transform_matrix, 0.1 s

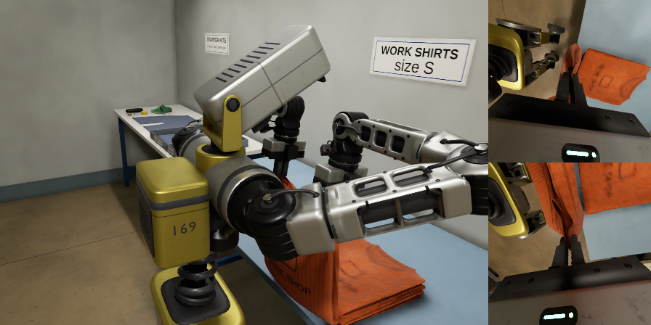R 274 -95 337, -11 0 -99, 99 2 -11, 7. L 268 129 337, -11 0 -99, 99 3 -11, 6. Base. Camera -228 -649 724, 42 84 -34, 90 -44 2
right matrix: -0.021 0.994 -0.106 0.274 1.000 0.021 0.000 -0.095 0.002 -0.106 -0.994 0.337; gripper: 0.007
left matrix: -0.028 0.994 -0.106 0.268 1.000 0.027 -0.003 0.129 0.000 -0.106 -0.994 0.337; gripper: 0.006
base: 0.000 0.000 0.000

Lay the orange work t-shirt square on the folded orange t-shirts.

right matrix: -0.023 0.994 -0.106 0.284 1.000 0.024 0.000 -0.095 0.003 -0.106 -0.994 0.335; gripper: 0.004
left matrix: -0.020 0.994 -0.105 0.278 1.000 0.019 -0.003 0.130 -0.001 -0.105 -0.994 0.334; gripper: 0.005
